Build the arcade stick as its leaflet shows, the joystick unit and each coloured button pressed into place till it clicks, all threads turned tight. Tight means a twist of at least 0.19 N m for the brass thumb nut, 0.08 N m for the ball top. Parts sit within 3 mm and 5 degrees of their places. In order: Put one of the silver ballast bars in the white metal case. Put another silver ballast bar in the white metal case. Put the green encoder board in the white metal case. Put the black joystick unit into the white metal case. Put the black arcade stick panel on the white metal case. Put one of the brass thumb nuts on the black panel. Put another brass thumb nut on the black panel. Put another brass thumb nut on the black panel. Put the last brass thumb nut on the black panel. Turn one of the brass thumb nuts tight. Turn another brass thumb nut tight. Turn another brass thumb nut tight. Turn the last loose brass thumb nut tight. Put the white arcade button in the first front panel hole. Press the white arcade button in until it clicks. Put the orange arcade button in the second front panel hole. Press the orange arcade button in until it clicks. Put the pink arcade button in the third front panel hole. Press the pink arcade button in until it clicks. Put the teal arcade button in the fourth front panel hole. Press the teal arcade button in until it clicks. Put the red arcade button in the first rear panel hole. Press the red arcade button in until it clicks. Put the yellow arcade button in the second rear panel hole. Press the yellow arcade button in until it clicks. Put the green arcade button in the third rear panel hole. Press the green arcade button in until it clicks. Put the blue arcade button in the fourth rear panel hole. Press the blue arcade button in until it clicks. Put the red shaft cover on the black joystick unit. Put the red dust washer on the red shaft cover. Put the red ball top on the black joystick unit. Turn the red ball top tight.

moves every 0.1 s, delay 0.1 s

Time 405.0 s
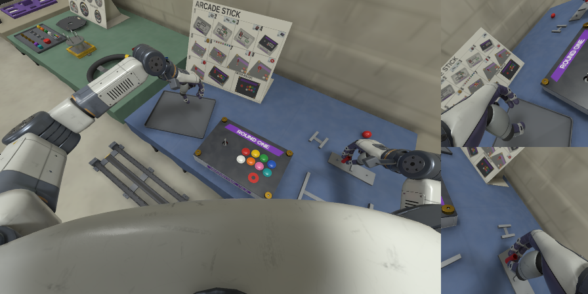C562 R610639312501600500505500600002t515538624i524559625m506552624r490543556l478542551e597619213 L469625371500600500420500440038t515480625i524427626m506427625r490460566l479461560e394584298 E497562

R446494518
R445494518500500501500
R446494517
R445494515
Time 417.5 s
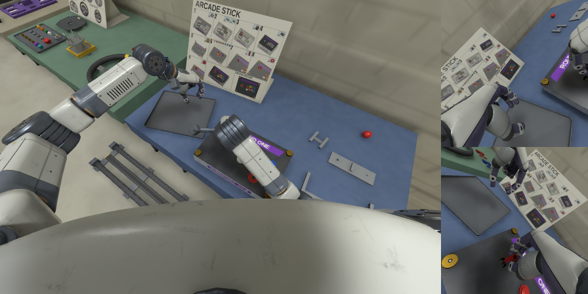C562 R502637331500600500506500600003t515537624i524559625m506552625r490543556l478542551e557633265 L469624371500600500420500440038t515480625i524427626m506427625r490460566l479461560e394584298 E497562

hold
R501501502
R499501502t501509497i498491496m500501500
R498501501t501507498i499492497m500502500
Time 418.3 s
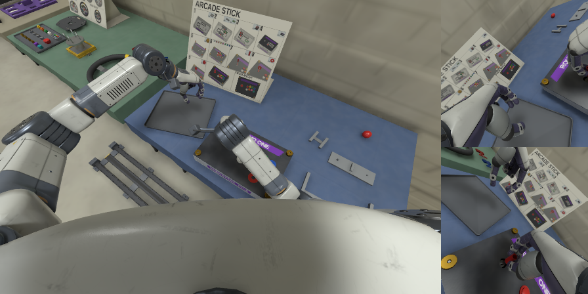C562 R502637332500600500506500600004t515537624i525559625m506553625r490543556l478542551e557633265 L469624371500600500420500440038t515480625i524427626m506427625r490460566l479461560e394584298 E497562

R499501500
R500503500
R500505500
R500506500
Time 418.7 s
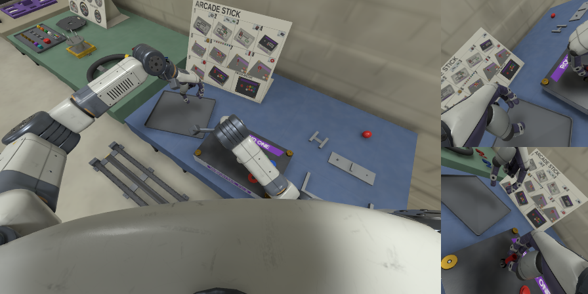C562 R502638332500600500506500600004t515537624i525559625m506553625r490543556l478542551e557633264 L469624371500600500420500440038t515480625i524427626m506427625r490460566l479461560e394584298 E497562

R500506500
R500506500
R500506500
R499506500t502508497
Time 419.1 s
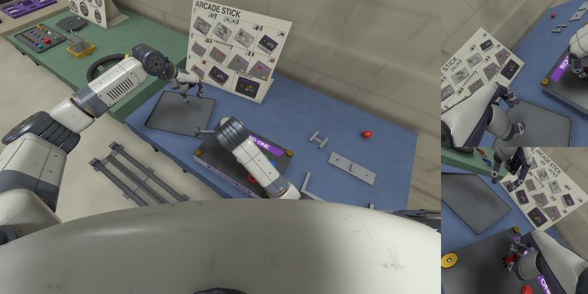C562 R502640332500600500506500600004t515537624i525558625m506553625r490543556l478542551e558633263 L469624371500600500420500440038t515480625i524427626m506427625r490460566l479461560e394584298 E497562

R499506500t503510497i497491497m500499500
R499506501t503511497
R499506501t503512496i497490496m500498499
R499506501
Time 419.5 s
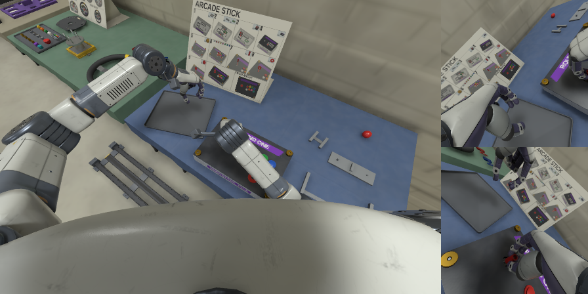C562 R502642332500600500506500600003t515537624i523558625m506553625r490543556l478542551e559634262 L469624371500600500420500440038t515480625i524427626m506427625r490460566l479461560e394584298 E497562

R500506500m500499500
R500506500
R499505500
hold
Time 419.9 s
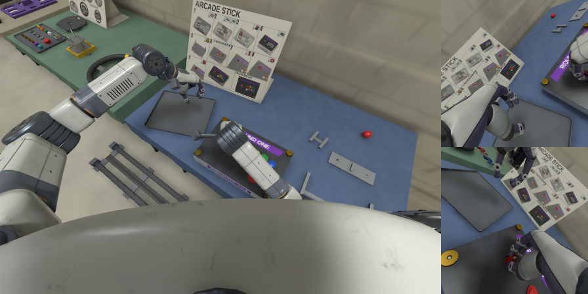C562 R502645331500600500506500600003t515537624i523558625m506552625r490543556l478542551e559634261 L469624371500600500420500440038t515480625i524427626m506427625r490460566l479461560e394584298 E497562

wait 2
Rt502506498i499495498
Rt500501500i500500501m500499500
Rt500498500i500502500m500502500
Rt500496500i500504500m500505500
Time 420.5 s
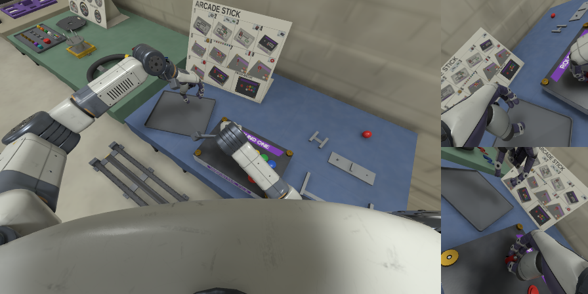C562 R502645332500600500506500600005t515536624i523560626m506552625r490543556l478542551e559634261 L469624371500600500420500440038t515480625i524427626m506427625r490460566l479461560e394584298 E497562

Rt500491500i500509499m500514500r500499502l500499501
Rt501491500i500509500m500516500r500497503l501497503
Rt500494500i500503500r500498506l500499504
Rt500498500m501503500r500499504l500499503
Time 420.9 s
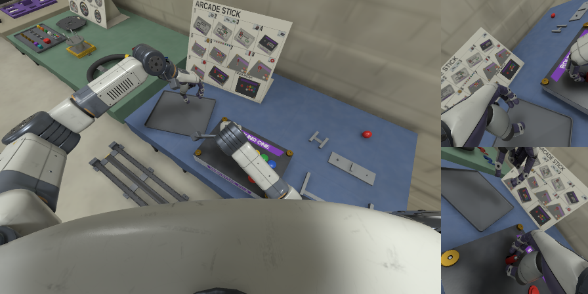C562 R502645331500600500506500600026t515527624i523568625m506568625r491540559l479540553e559634261 L469624371500600500420500440038t515480625i524427626m506427625r490460566l479461560e394584298 E497562

Rr500500503l500500506
Rt500501500m500498500r500500502
hold
Rr500500502
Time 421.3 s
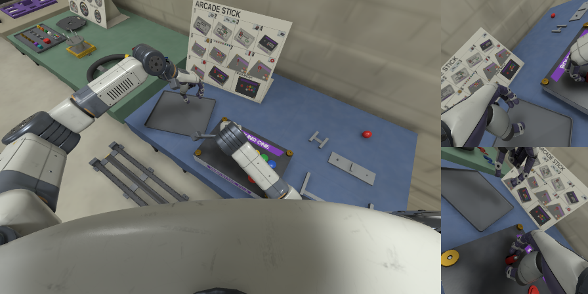C562 R502645331500600500506500600024t515527624i523566625m506567625r490540563l478540559e559634261 L469624371500600500420500440038t515480625i524427626m506427625r490460566l479461560e394584298 E497562

Rr500500502
hold
Rr500500502 Lt500503501i499495501m500504498
Lt500513502i497484502m499517487
Lt500524500i494474500m499528467
Lt500527498i493474497m500523458
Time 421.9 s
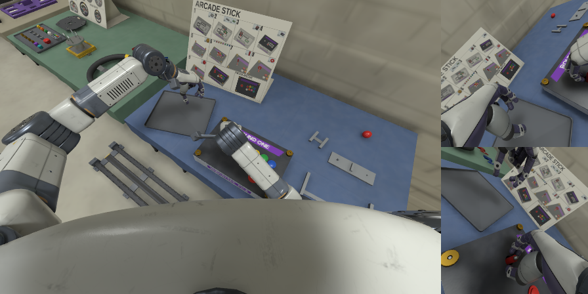C562 R502645332500600500506500600024t515527624i523566625m506567625r491540566l478540559e559634261 L469624371500600500420500440045t515488626i522416628m505439617r490460566l479461560e394584298 E497562

Lt500520497m501511465
Li497493497
Lm501500493
hold
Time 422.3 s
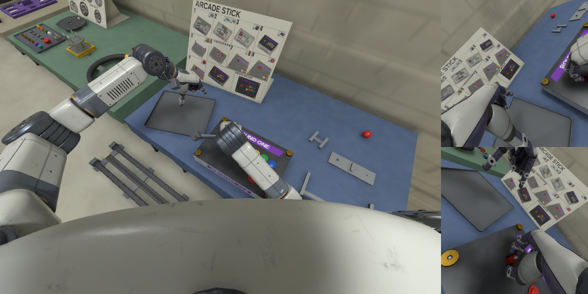C562 R502645331500600500506500600024t515527624i523566625m506567625r491540566l478540559e559634261 L469624371500600500420500440070t515511623i516396624m506456576r490460566l479461560e394584298 E497562

R500498500
R500490500
R501478501e496497512 L501500499t500490501i500505500
R503464501e493495520 L505501493500504500500t500484500i500511500
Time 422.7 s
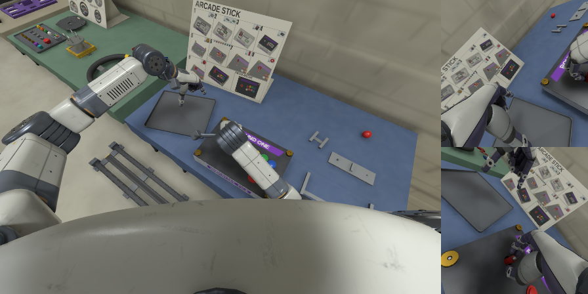C562 R502642332500600500506500600024t515527624i523566625m506567625r491540566l478540559e559634261 L469624371500600500420500440069t515512623i515399625m507456575r490460566l479461560e394584298 E497562

R509456503 L512503485500508500500t500485499
R525464506500501500500 L521505474500514500500t500489493
R542479511e523494510 L530505464500519500500t501488486i500507488
R553492513e539494504 L535506458500522500500t501490487i500511485
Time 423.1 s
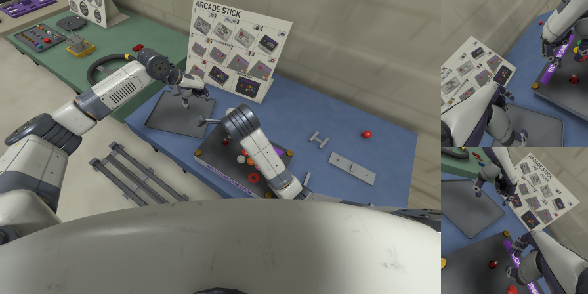C562 R512627334500600500507500600024t515527624i523566625m506567625r491540566l478540559e561631269 L477626361500600500411500455041t516490618i515413624m507456575r490460566l479461560e396586297 E497562

R556496514500502500500e542493500 L537507456500523500500t501489499i501512496m500500498r500500499l500500499
R556498514e544491497 L536508455499524500500t499501500i499500496m500501500r500500501l500501500
R554498514500502500500e542490495 L535507456499524500500t498501496i500501494r500500501l500501500
R554497514e539489492 L535507456500524500500t499503494i500500491r500500501l500500501
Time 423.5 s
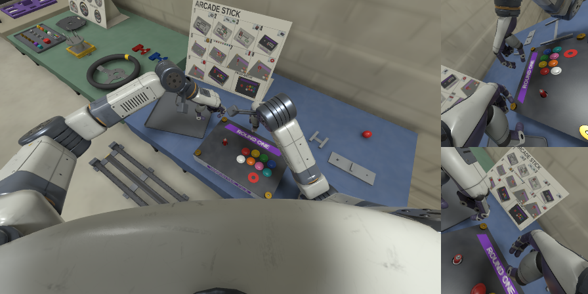C562 R531626339500600500508500600024t515527624i523566625m506567625r491540566l478540559e574629269 L490628346500600500402500483030t516484614i515421615m507456574r490460566l479461559e398588298 E497562

R555498513500502500500 L536507456500523500500t501500496
R556498511500502499500 L536507456499523500500t501500498
R556498508500502499500 L536507456499523500500
R556497503500502500500 L536507456500524500500
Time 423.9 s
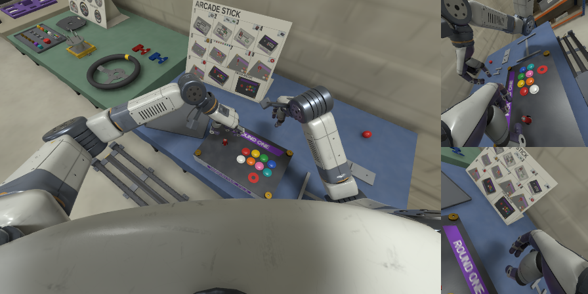C562 R553625344500600500511500599024t515527624i523566625m506567625r491540566l478540559e589625265 L504631328500600500401500515030t516485608i516422608m507457575r490460566l478461560e406592301 E497562

R556498497500502500500 L536507455500524500500
R555498489500502500500 L536507455500523500500
R553498483500502500500 L535507456499523500500
R550497475500502500500 L534507457499523500500
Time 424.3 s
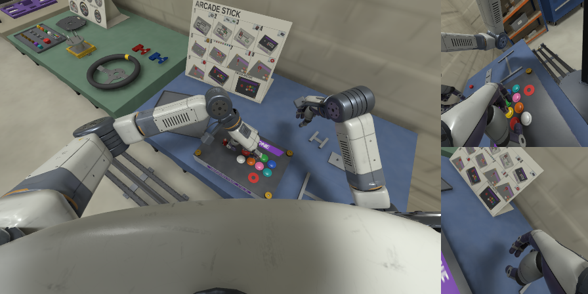C562 R578624341500600500514500599024t515527624i523566625m506567625r491540566l478540559e603619252 L521635308499600500414499551030t516485607i516422608m507457575r490460566l478461560e423596305 E497562

R546497469501502499500 L531507461500521500500
R542497463500502499500 L522511473500514499500e527503502
R537498458500503500500 L512515485500508499500e515504499
R532498454 L504512495
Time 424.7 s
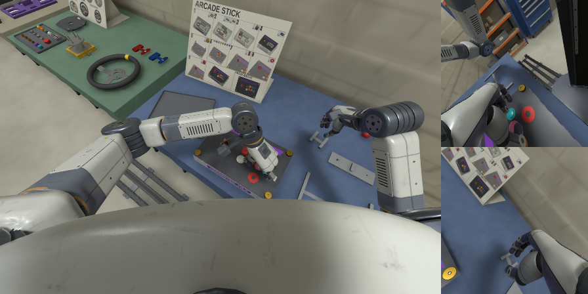C562 R596623327500600500517500599024t515527624i523566625m506567625r491540566l478540559e607616233 L530639296500600500427500568030t516485607i516422608m507457575r490460566l478461560e434598306 E497562

R528498451500502500500
R526497450
R524498449499502499500 L500500500
R523499449e475497454
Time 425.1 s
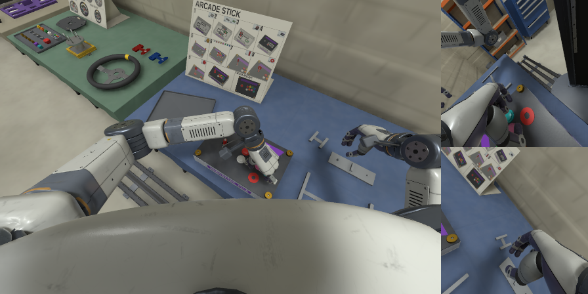C562 R607622307500600501519499598024t515527624i523566625m506567625r491540566l478540559e602615211 L531640296500600500427500569030t516485607i516422608m507457575r490460566l478461560e435599305 E497562

R522499449499502500500
R522498449
R523498449499502500500
R523499449
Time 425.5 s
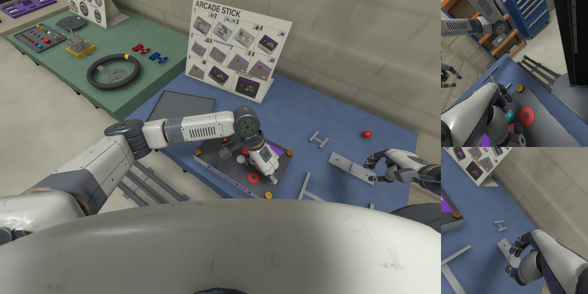C562 R616621286500600500521500598024t515527624i523566625m506567625r491540566l478540559e590612194 L531640296500600500427500569030t516485607i516422608m507457575r490460566l478461560e435599305 E497562

R522500452500502500500
R515506465
R508512481
R503511493
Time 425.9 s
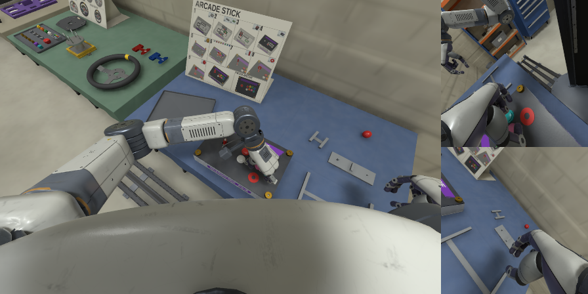C562 R623623271500600501523499597024t515527624i523566625m506567625r491540566l478540559e580609185 L531640296500600500427500569030t516485607i516422608m507457575r490460566l478461560e435599306 E497562

hold
hold
hold
L497506499
L494513498
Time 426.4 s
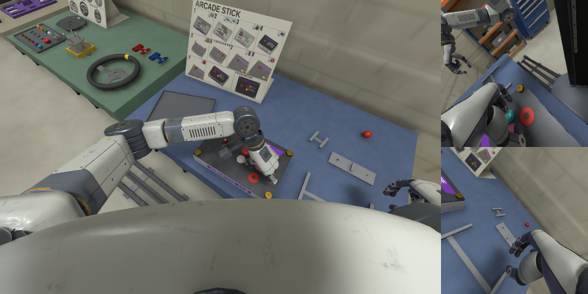C562 R623624271500600500523500597024t515527624i523566625m506567625r491540566l478540559e579609185 L531640296500600500427500569030t516485607i516422608m507457575r490460566l478461560e435599305 E497562

L493516498
L496515499
L498514499
L500513499
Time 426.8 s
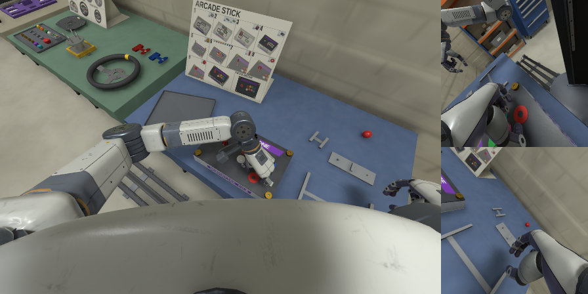C562 R623624271500600500523500597024t515527624i523566625m506567625r491540566l478540559e579609185 L529646295500600500427500569030t516485607i516422608m507457575r490460566l478461560e433602303 E497562

L500511500
L500510500
L500506500
hold
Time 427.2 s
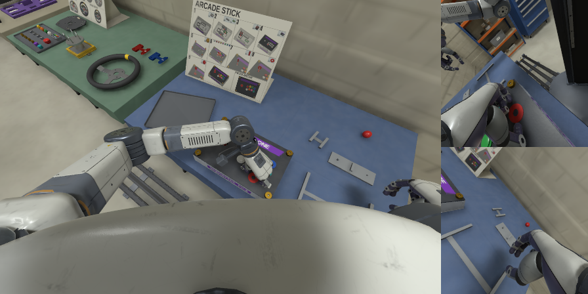C562 R623624271500600500523500597024t515527624i523566625m506567625r491540566l478540559e579609184 L528651295500600500427500569030t516485607i516422608m507457575r490460566l478461560e433603302 E497562

hold
Lt501495499i501505500
hold
Li501505500
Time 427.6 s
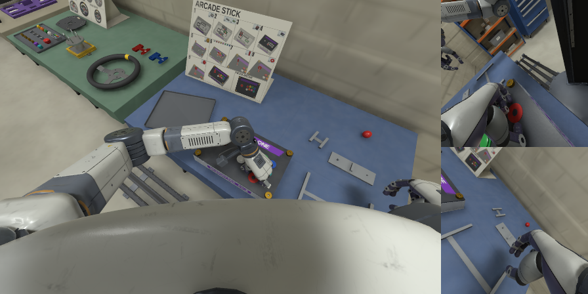C562 R623624271500600500523500597024t515527624i523566625m506567625r491540566l478540559e579609185 L528651295500600500427500569025t516481606i517425607m507457575r490460566l478461560e433603302 E497562

Lt500496500i500505500
Lt500497500i500505500
Li500505500
Lt500498500i500505500
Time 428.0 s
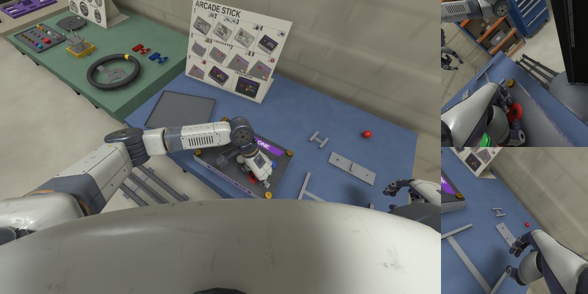C562 R623624271500600500523500597024t515527624i523566625m506567625r491540566l478540559e579609185 L528651295500600500427500569019t516478606i517430607m507457575r490460566l478461560e433603302 E497562

Lt500501500i500501500m500500499r500500499l500500499
Lt500498499i500503499m500500497r500500497l501500497
hold
L500501500t500496499i501505499m500500497r500500497l501499497
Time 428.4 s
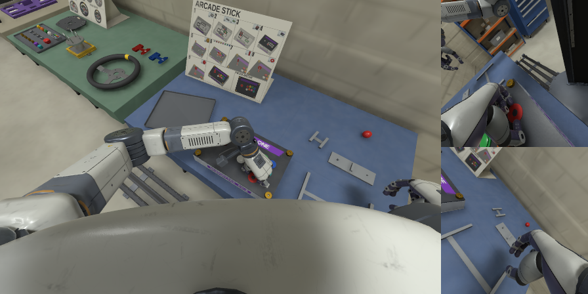C562 R623624271500600500523500597024t515527624i523566625m506567625r491540566l478540559e579609185 L528651295500600500427500569020t517478607i517431608m507457573r490460565l479461558e433603302 E497562

Lm500500497r500500497l501500497
Lm500500497r500500497
L500502500m500500497r500500497l500500498
hold
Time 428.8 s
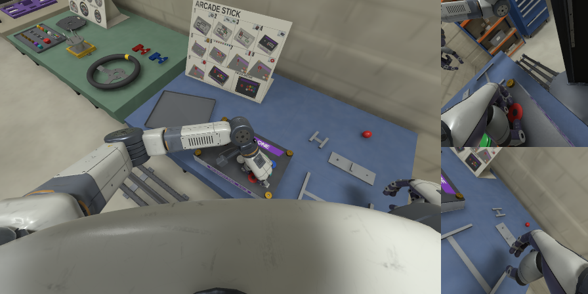C562 R623624271500600500523500597024t515527624i523566625m506567625r491540566l478540559e579609185 L529651295500600500427500569019t517478607i517431608m507457568r490460560l479460554e433603302 E497562

Lm500500497r500499498l500499498
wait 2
L500493500m500499498r499499499l500499499
L499483501
L495471508
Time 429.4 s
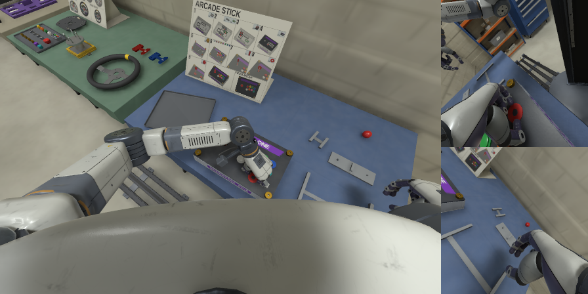C562 R623624271500600500523500597024t515527624i523566625m506567625r491540566l478540559e579609184 L528649295500600500427500569019t517478607i517431608m507456565r490459558l479459553e433602303 E497562

L488467517r500499499
L480473529499500501500
R500500500 L475483536499500501500
L472489541
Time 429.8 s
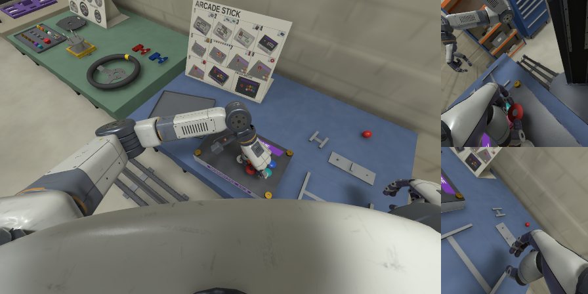C562 R623624271500600500523500597024t515527624i523566625m506567625r491540566l478540559e579609185 L524639301500600500427500569020t517478607i517431608m507456564r490458558l478459552e429597306 E497562

L471489542
L471490541
L471491541
L474497538
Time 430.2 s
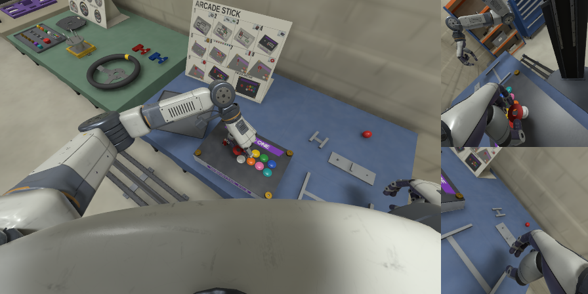C562 R623624271500600500523500597024t515527624i523566625m506567625r491540566l478540559e579609184 L511634320500600499427500568020t517478607i517431608m507456564r490458558l479459552e421591307 E497562

L476505535e493491503
L484513523
L493516510
L499512502
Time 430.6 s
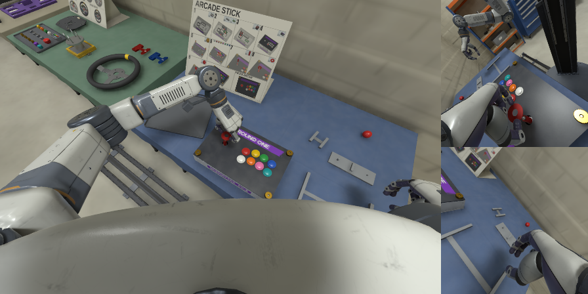C562 R623624271500600500523500597024t515527624i523566625m506567625r491540566l478540559e579609184 L503635331500600499427500568020t517478607i517431608m507456564r490458558l479459552e420589308 E497562

hold
hold
hold
hold
hold
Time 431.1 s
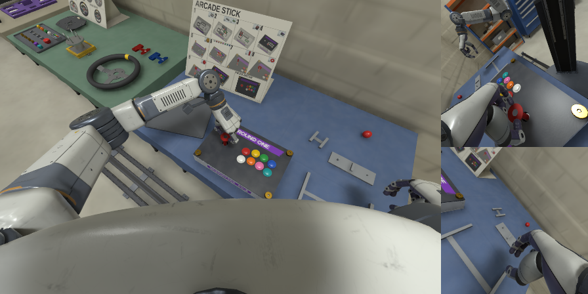C562 R623624271500600500523500597024t515527624i523566625m506567625r491540566l478540559e579609184 L502638332499600500427500568020t517478607i517431608m507456564r490458558l479459552e420590308 E497562

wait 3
L500501499504500497500
L499503498507500493500
L498505498510500491500
L498506498511500489500
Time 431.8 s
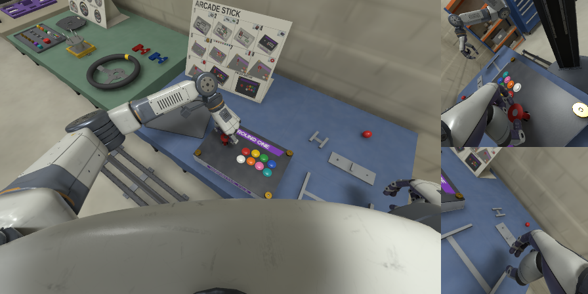C562 R623624271500600500523500597024t515527624i523566625m506567625r491540566l478540559e579609184 L502639332507599508427500568020t517478607i517431608m507456564r490458558l479459552e415592305 E497562

L498507498511500489500
L498509498510500490500
L499510498509500492500
L499510499507500494500
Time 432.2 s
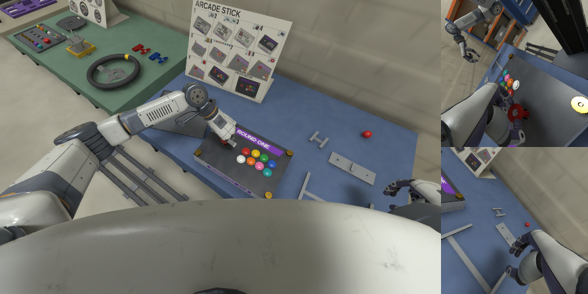C562 R623624271500600500523500597024t515527624i523566625m506567625r491540566l478540559e579609184 L502642332520595522427500568019t517478607i517431608m507456564r490458558l479459552e408597299 E497562

L500507500504500496500
L501504502501500499500
L502502502496500503500
L502501502492500507500
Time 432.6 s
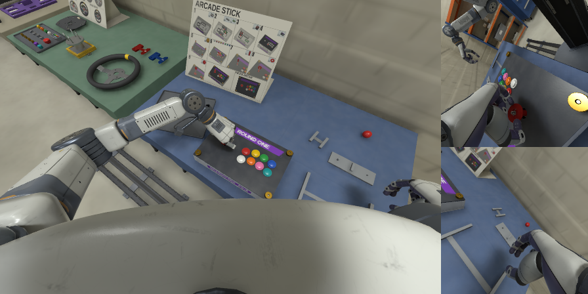C562 R623624271500600500523500597024t515527624i523566625m506567625r491540566l478540559e579609185 L503644332522595524427500568020t517478607i517431608m507456564r490458558l479459552e408598298 E497562

L502500501490500509500
L502500501489500510500
L502500501492500507500
hold
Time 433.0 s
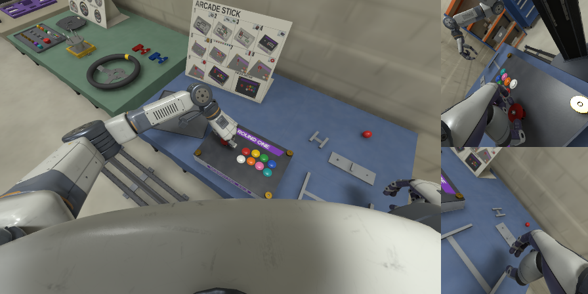C562 R623624271500600500523500597024t515527624i523566625m506567625r491540566l478540559e579609184 L503645332511599511427500568020t517478607i517431608m507456564r490458558l479459552e413596302 E497562

L500500500500500501500
hold
hold
hold
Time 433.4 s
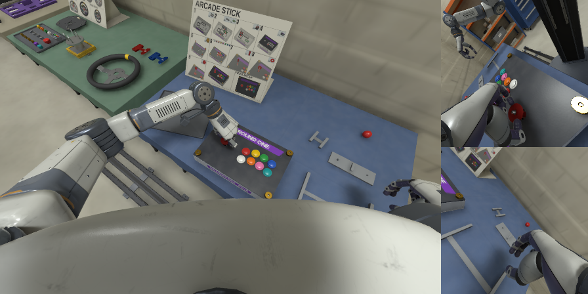C562 R623624271500600500523500597024t515527624i523566625m506567625r491540566l478540559e579609184 L503645332510599510427500568020t517478607i517431608m507456564r490458558l479459552e415595303 E497562

L500501500498500502500
L500502500495500505500
L501504500494500506500
L500505500495500505500
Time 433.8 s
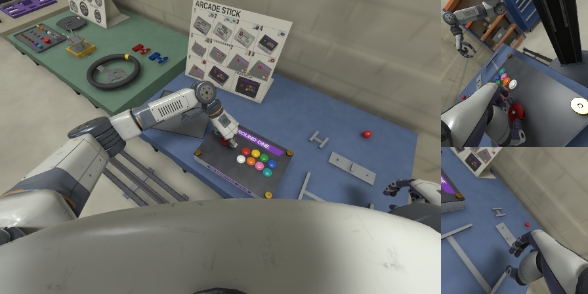C562 R623624271500600500523500597024t515527624i523566625m506567625r491540566l478540559e579609185 L503645332505600506427500568019t517478607i517431608m507456564r490458558l479459552e417595304 E497562

L500505500496500503500
L500505500497500502500
L500505500
L500505500499500502500
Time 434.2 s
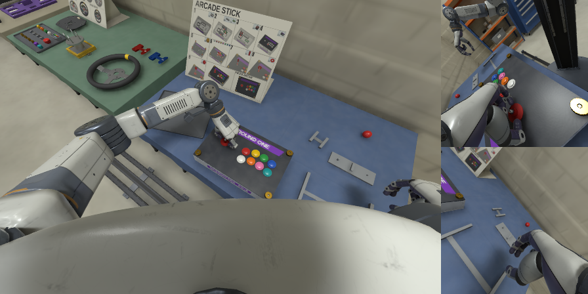C562 R623624271500600500523500597024t515527624i523566625m506567625r491540566l478540559e579609184 L503648332501600501427500568019t517478607i517431608m507456564r490458558l479459552e421595305 E497562

L500504500
hold
L500501500
hold
hold
